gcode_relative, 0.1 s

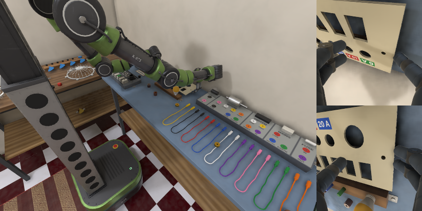R 702 -182 845, 0 42 -91, 0 -91 -42, 71, tips 0 -44 146, 12 44 147, -12 44 146. L 689 25 840, 45 -42 -79, 21 91 -36, 71, tips 0 46 145, 12 -42 147, -12 -42 147. Base. Camera -30 -709 1413, 48 58 -65, 77 -64 0

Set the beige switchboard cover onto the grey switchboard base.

T1 G91 G1 X-0.4 Y-0.4 Z7.5 A0.0 B0.0 C0.0 S69.5
T2 G91 G1 X-0.7 Y0.0 Z8.1 A0.0 B0.0 C0.0 S70.2
